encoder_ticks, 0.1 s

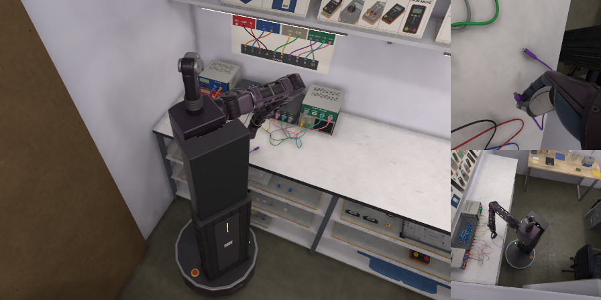R joints 67 96 -131 115 -95 12 20, 243 -358 859, 77 13 -62, -62 40 -68, 2, tips 15 31 104, 15 48 106, 4 45 106, -10 38 102, -23 40 91. Torso joints 771. Base. Camera -767 311 2125, 58 -31 -76, -50 -87 -3
2809,3138,560,3358,965,2184,2279,2,15,31,104,15,48,106,4,45,106,-10,38,102,-23,40,91,771,0,0,2048

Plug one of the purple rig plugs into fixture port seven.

2892,3139,453,3307,1334,2145,1896,0,16,55,93,17,30,99,4,37,102,-10,38,103,-23,40,91,771,0,0,2048
